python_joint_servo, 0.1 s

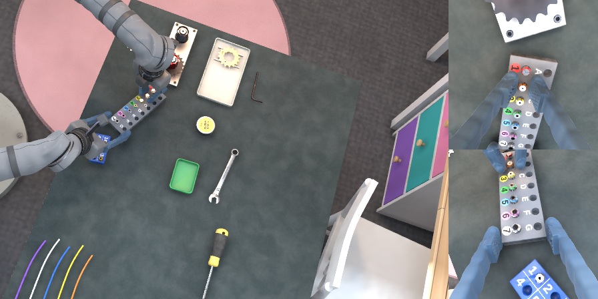R joints 42 13 -54 69 83 -56 -24, 627 79 23, 27 70 -67, 93 -36 0, 59. L joints 55 14 -42 50 78 -113 -53, 668 207 29, 0 0 -100, 94 -35 0, 15. Camera 875 -466 1576, 3 37 -93, 91 37 18
right.servo_j([0.735, 0.223, -0.943, 1.203, 1.442, -0.979, -0.425])
right.gripper.move(0.059)
left.servo_j([0.963, 0.236, -0.741, 0.876, 1.360, -1.973, -0.923])
left.gripper.move(0.015)

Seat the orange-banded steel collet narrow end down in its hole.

right.servo_j([0.735, 0.223, -0.944, 1.203, 1.441, -0.979, -0.424])
right.gripper.move(0.054)
left.servo_j([0.963, 0.237, -0.739, 0.881, 1.365, -1.981, -0.917])
